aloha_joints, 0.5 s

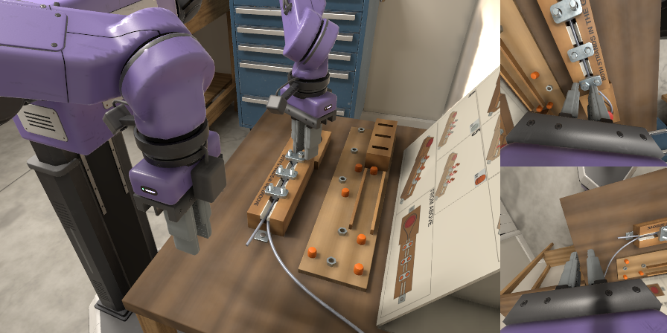R joints 160 53 25 122 -34 -87 68, 418 -277 143, -1 0 -100, 1 100 0, 18. L joints 136 9 39 106 -27 -59 135, 452 57 60, 0 0 -100, -89 47 0, 20. Torso joints 707. Base. Camera 623 -520 472, -36 71 -60, 91 42 -5
[2.382, 0.153, 0.682, 1.843, -0.472, -1.025, 2.350, 0.22, 2.789, 0.933, 0.432, 2.121, -0.601, -1.523, 1.179, 0.19, 0.707, 0.000, 0.000, 0.000]

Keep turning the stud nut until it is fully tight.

[2.236, 0.269, 0.843, 1.811, -0.646, -1.188, 1.707, 0.00, 2.791, 0.935, 0.431, 2.122, -0.602, -1.523, 1.178, 0.19, 0.707, 0.000, 0.000, 0.000]
